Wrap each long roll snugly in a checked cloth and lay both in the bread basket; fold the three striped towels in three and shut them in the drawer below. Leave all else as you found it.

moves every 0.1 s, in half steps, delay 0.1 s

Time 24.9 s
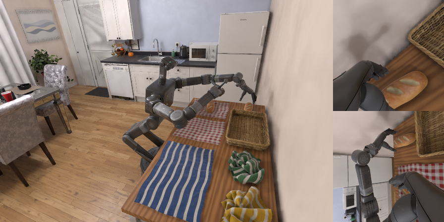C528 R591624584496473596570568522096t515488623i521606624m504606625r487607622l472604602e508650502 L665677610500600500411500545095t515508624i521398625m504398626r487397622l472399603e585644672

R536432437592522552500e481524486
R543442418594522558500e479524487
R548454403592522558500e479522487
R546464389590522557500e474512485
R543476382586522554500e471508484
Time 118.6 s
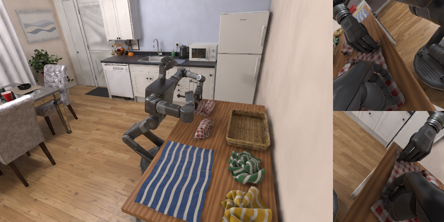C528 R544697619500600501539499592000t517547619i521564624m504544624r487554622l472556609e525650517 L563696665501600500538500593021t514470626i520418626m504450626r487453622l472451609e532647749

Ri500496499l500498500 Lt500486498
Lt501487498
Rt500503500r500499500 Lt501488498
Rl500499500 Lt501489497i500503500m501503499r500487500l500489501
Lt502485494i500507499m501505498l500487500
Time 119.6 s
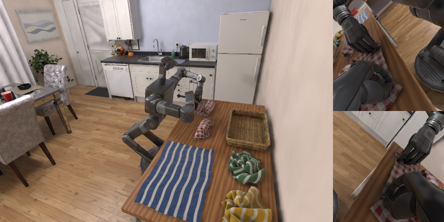C528 R544697618500600501539499592000t517549620i521563624m504543623r487551622l473553609e525650517 L563697664499600498538502592000t517441618i520424625m504455623r487440622l472439609e532647749

Rt500504498 Lt500499500
hold
R499506498 L499506498
Lt500498500i500504500l500501500
hold
R500506500 Li500504500m500502500r500501500
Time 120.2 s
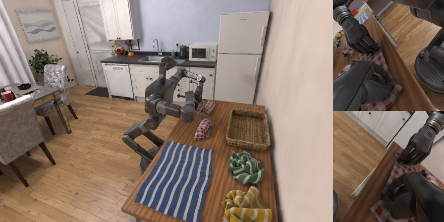C528 R544697619500600501539499592000t517549620i521562623m504543623r487551622l473553609e525650518 L563697664499600498538503592000t517440619i520425625m504456623r487441622l472439609e532648749

L500508500
L499508498t499498499
R500506500 Ll500501500
hold
L500506500
R500506500
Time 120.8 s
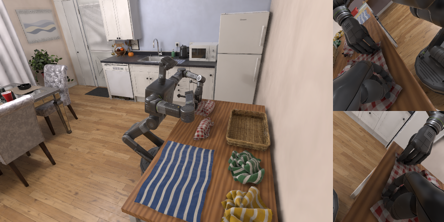C528 R544697619500600500539500592000t517548620i521561623m504542623r487551622l473553609e526649518 L562697663499600498538503592000t517439619i520427624m504457623r487442622l472441609e532648749

R501506502
L500506500i500503500r500501500
L499506498
R500506500
Lt500498499
hold
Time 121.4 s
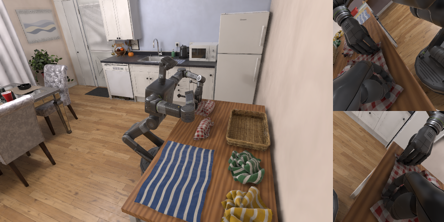C528 R544697619500600500539500592000t517548620i521561623m504542623r487551622l473553609e526649519 L562697663499600498538502592000t517439619i520428624m504457623r487443622l472441609e532648749

hold
R502500499 L502500499
R504492498 L501494497
R504482498 L503484497
R503474497 L503474497
R503472497 L502470495
R503476497 L502474495
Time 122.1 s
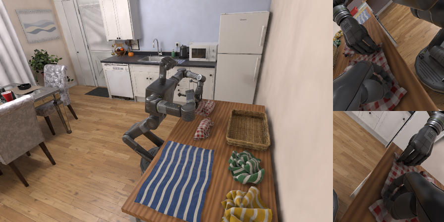C528 R545693619500600500539500592000t517549620i521562624m504543623r487551622l473553609e526647519 L563693663500600499538501592000t517439619i520429625m504457623r487443622l472441609e534648748

R501480497 L502480495
R501484497 L501484497t500499499m500497500
R499490498 L499490498t500501499
hold
Lt499508502i501498500m500497501
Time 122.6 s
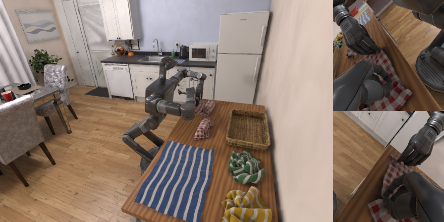C528 R546690619500600500539500592000t517549620i521562624m504543623r487551622l473553609e526645519 L564690662500600499538501592000t517440618i520429625m504455623r487443622l472441609e535649748

Lt498512505i501495501m500496502
Lt498515506i501502501m500495502r500506500l500505500
hold
Li500505500l501505500
R499500498 L499500498i500506500l501503500
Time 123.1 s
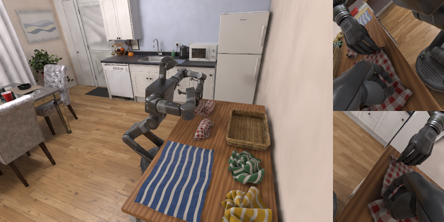C528 R546690619500600500539500592000t517549620i521562624m504543623r487551622l473553609e526645519 L564690662500600499538501592000t516453624i521430626m504451625r487448622l472445609e535649748

Li500506500
Li500506500
L497498499i500506499
Li500506500
Li500505500
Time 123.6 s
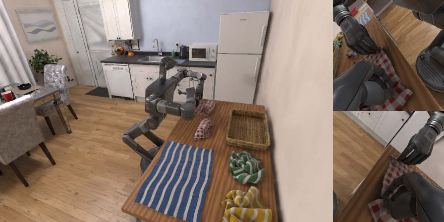C528 R546690619500600500539500592000t517549620i521562624m504543623r487551622l473553609e526646519 L564690662500600499538501592000t516455624i521439625m504450625r487449622l473447609e535649748

L497500499t499511500i500501500m500491500r500492500l500493500
L497502497t499516500i500494500m500488500r500486500l500488500
L494502496t499520500i500488500m500486500r500482500l499483500
L493502494t500519500i500484500m500482500r500482500l500483500
L493502494t500515500i500487500m500484500r500489500l500487500
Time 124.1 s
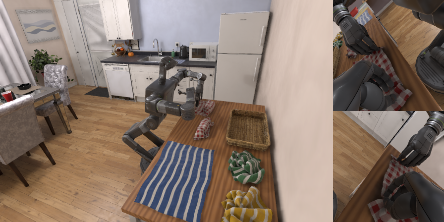C528 R546690619500600500539500592000t517549620i521562624m504543623r487551622l473553609e526646519 L564690662500600499538501592023t515473624i521433625m504436625r487433622l472433609e535649748

L496504495r500491500l500490500
L496504495t500504500l500494500
L496504495
L494502496
L494502496
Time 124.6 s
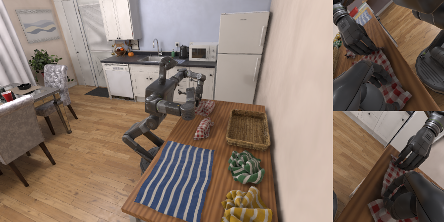C528 R546690619500600500539500592000t517549620i521562624m504543623r487551622l473553609e526646519 L563692661500600499538501592047t515484624i521423625m504423625r487422622l472420609e535649747

L494502496
L493504494
hold
L495502493
L496502495
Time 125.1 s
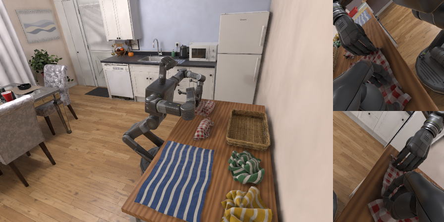C528 R546690619500600500539500592000t517549620i521562624m504543623r487551622l473553609e526646519 L562693660500600499538501592047t515484624i521423625m504422625r487422622l472420609e535649747

hold
hold
hold
L497504499
L497512499
L497518499
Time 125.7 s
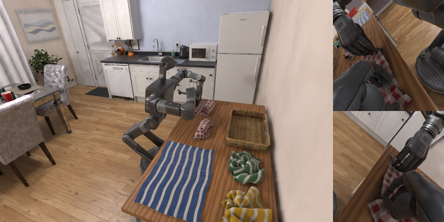C528 R546690619500600500539500592000t517549620i521562624m504543623r487551622l473553609e526646519 L561694660499600499538501592047t515484624i521423625m504422625r487422622l472420609e535649747

L499516498
L499510498
hold
hold
Lt500496500i500503500m500502500r500503500l500503500
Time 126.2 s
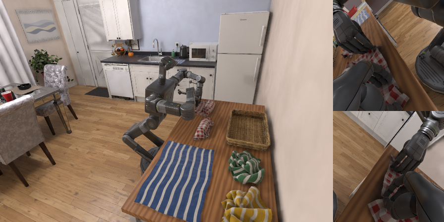C528 R546690619500600500539500592000t517549620i521562624m504543623r487551622l473553609e526646519 L562696660500600499538501592047t515485624i521423625m504422625r487422622l472420609e536649747

Lt500494500i500505500m500504500r500505500l500505500
L497506499498500501500m500504500r500505500
Li500505500m500504500r500505500l500505500
Li500505500m500504500r500506500l500505500
Li500505500m500504500r500506500l500505500
Lt500494500i500505500m500504500r500506500l500505500
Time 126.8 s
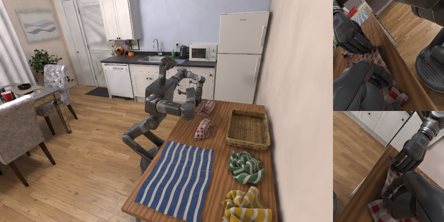C528 R546690619500600500539500592000t517549620i521562624m504543623r487551622l473553609e526646519 L561696660500600499538501592039t515484625i521430625m504429625r487430622l472428609e535649747

L499506498i500505500m500504500r500506500l500505500
Lt500493500i500505500m500504500r500506500l500505500
Lt501493500i500505500m500504501r500506500l501506500
Lt500492500i500506500m500504501r500506500l501506500
Lt500492500i500506500m500505500r500506500l500506500
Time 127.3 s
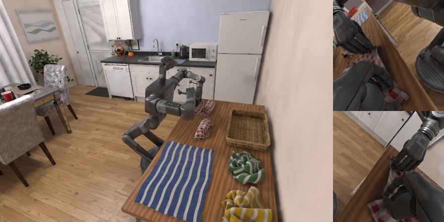C528 R546690619500600500539500592000t517549620i521562624m504543623r487551622l473553609e526646519 L562696660500600499538501592031t515481625i521436626m504435626r487439622l472436609e535649747

Lt500491499i500507499m500506499r500506500l500505500
Lt501490499i500507499m500506499r500506500l500505500
Lt501491499i499507499m500505500r500506500l500506500
Lt501492500i499503500m500504501r500506500l500506500
Lt500494500i500501499m500504500r500505499l500506500
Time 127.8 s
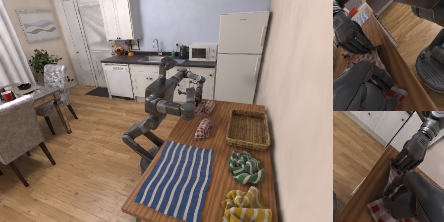C528 R546690619500600500539500592000t517550620i521563624m504543623r487551622l473553609e526646519 L561696659500600498538502592014t515471624i521442626m504443625r487449622l472445609e535649747

Lt500494500m500505500l500505500
Lt500493500m500506500
Lt500493500m500505500
Lt500492500i500499501m500506500
Lt500491499
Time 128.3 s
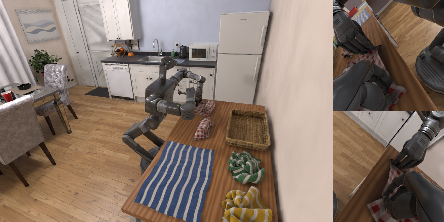C528 R546690619500600500539500592000t517550620i521563624m504543623r487551622l473553609e526646519 L562696660500600499538501592005t515466625i521442625m504450626r487453621l472451609e535649748

Lt500490499
Lt500489498
Lt500489498
Lt500488496i499505498m500502498
Lt501483493i499509497m501504497
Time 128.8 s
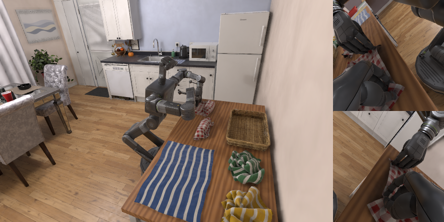C528 R546690619500600500539500592000t517550620i521563624m504543623r487551622l473553609e526646519 L562696660500600499538501592000t515462626i521441626m504452626r487453621l472451609e535649747

Lt502478491i499511496m501506496
Lm501506497
hold
hold
hold
hold
hold
L497508497
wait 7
L496508495
hold
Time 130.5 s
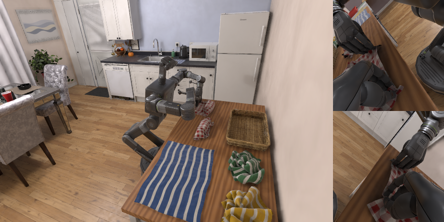C528 R546690619500600500539500592000t517550620i521563624m504543623r487551622l473553609e526646519 L562696660500600498538501592000t516460625i521445624m504452626r487453621l472451609e535649747

hold
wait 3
L499496498
L501486497
R501496497 L507470497t501480492
R505492496 L509458496
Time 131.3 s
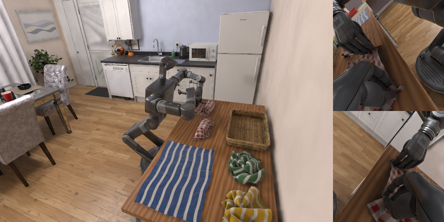C528 R546690619500600500539500592000t517550620i521563624m504543623r487551622l473553609e526645519 L562695659499600498538502592000t516459625i521445625m504452626r487453621l472451609e536650747

R508488494e498484501 L513454495502500499500
R510482493e498484501 L514456492
R514472492 L518458490
R518462490 L519460490
R521456489 L521460489
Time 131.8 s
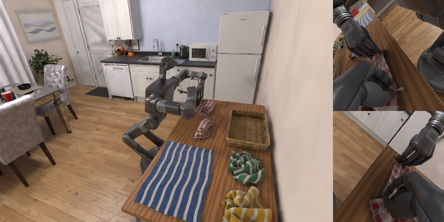C528 R549686618500600500539500592000t517550620i521563624m504543623r487551622l473553609e525642518 L566684658500600499538501592000t516459625i521445625m504452626r487453621l472451609e542651744

R525454487 L523462488
R527460486 L525464487
R529464487 L529468486e535500476
R530468485 L530470485
R532470484 L532470484
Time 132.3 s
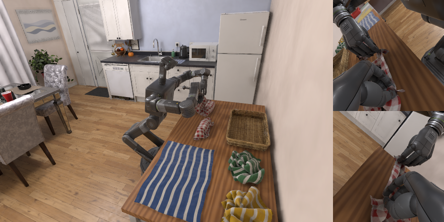C528 R557676615500600500539500592000t517550620i521563624m504543623r487551622l473553609e525639518 L573676655499600499538501592000t516459625i521445625m504452626r487453621l472451609e551653739

R534476483 L534476483
R537480484 L536480482
R536488482 L536488482
R538496482 L539494484
R538500482e504502505 L538498482
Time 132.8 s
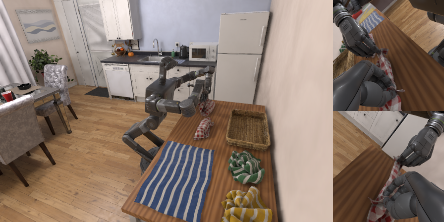C528 R566671611500600500539500592000t517550620i521563624m504543623r487551622l473553609e526640519 L582671651499600499538501592000t516459625i521445625m504452626r487453621l472451609e559654732

R540500481 L540500481
R540502481 L540502481
R538502482 L538502482
R536508482 L538506482
R536512482 L536510482
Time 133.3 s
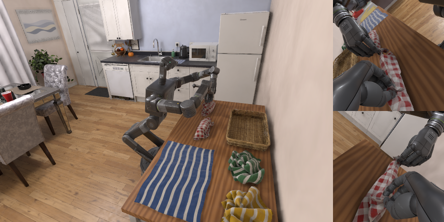C528 R576672606500600500539500592000t517550620i521563624m504543623r487551622l473553609e527641521 L593672647499600499538501592000t516459625i521445625m504452626r487453621l472451609e566655724

R536518482 L534518483
R534520483499500498500 L533522486
R530524485 L530524485e514504481
R527526486 L529524486
R523528488 L523526488
